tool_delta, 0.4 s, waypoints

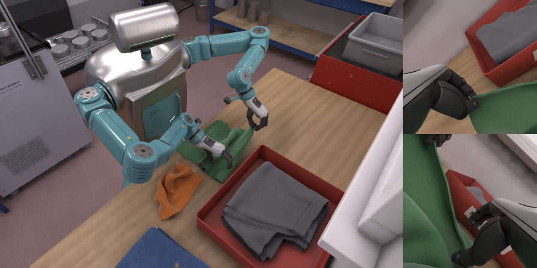R 81 822 597, 27 95 -15, 82 -31 -48, 60, tips 15 10 124, 21 84 125, 4 85 126. L 224 749 729, 0 100 -1, -86 0 51, 0, tips 17 -44 122, 21 -58 125, 4 -56 124. Base. Camera 867, 0 74 68, 100 0 0

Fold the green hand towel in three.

R493502512493498503478t501511499i500491500m500493500 L500500500500500500500t501479490i499519492m501507497 B500500500
